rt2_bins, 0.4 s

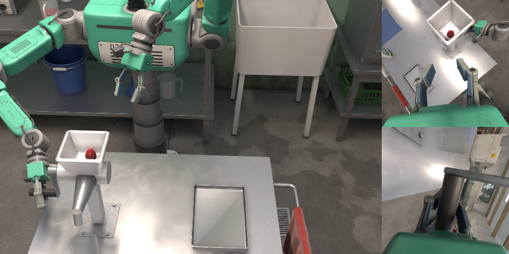R 730 -184 111, 84 32 -44, 45 3 89, 0. L 546 73 424, 52 -25 -82, -43 -90 0, 48. Base. Camera 1554 379 1186, -76 -9 -65, -12 99 0

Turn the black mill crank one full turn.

0 92 125 141 128 128 128 255 128 128 128 128 128 128 148 128 128 128
